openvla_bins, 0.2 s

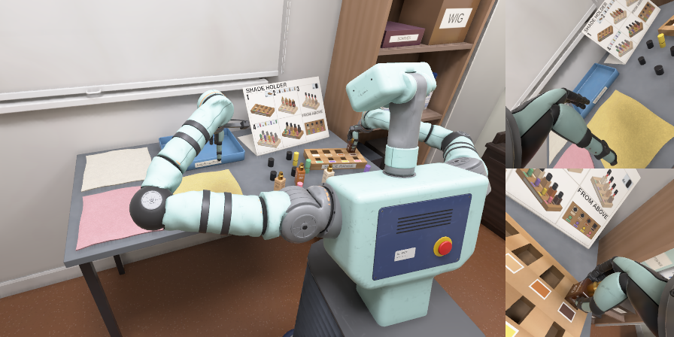R 436 -107 1318, -4 83 56, -8 -56 82, 25, tips 12 20 104, 17 57 105, 3 58 105. L -112 -59 922, -4 83 56, 25 55 -79, 81, tips 13 10 103, 18 -89 104, 3 -89 105. Base. Camera 707, 4 -82 -56

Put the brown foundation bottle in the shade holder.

128 128 128 128 128 128 33 128 122 130 128 132 129 128 130 128 128 128 128 128 128 128 255 128 128 128 128 128 128 128 128 128 128 128 128
